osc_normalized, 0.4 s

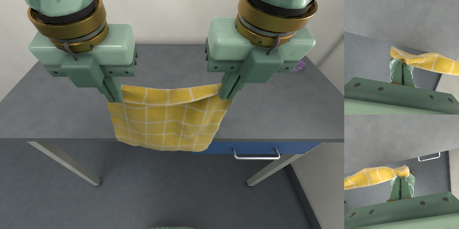R 367 -101 1121, 17 1 -98, 0 -100 -1, 2. L 365 106 1116, 17 1 -99, 1 -100 -1, 3. Base. Head 0 52. Camera 161 0 1319, 61 0 -79, 0 -100 0

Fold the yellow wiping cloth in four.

[-0.007, -0.002, -0.270, -0.009, 0.091, -0.002, 0.90, -0.017, 0.000, -0.270, -0.010, 0.097, -0.001, 0.91, 0.000, 0.000, 0.000, 0.000, 0.000]
